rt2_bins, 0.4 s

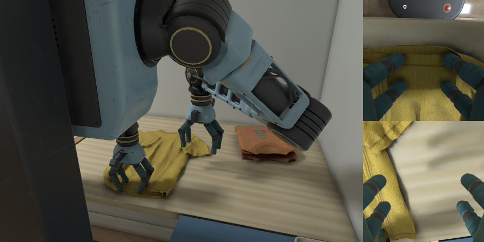R 372 -178 90, 0 0 -100, -20 -98 0, 83, tips 18 -50 131, 19 50 131, -19 50 131, -19 -50 131. L 222 -12 16, 0 0 -100, -2 100 0, 42, tips 19 29 131, 19 -29 131, -19 -29 130, -19 29 131. Base. Camera -339 -333 465, 89 27 -38, 28 -96 -2

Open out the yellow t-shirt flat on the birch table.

0 131 131 128 128 128 106 64 128 128 128 128 128 128 128 128 128 128 128 128 128 128 138 128 128 121 151 128 138 129 128 119 129 128 119 129 128 137 129 128 128 128
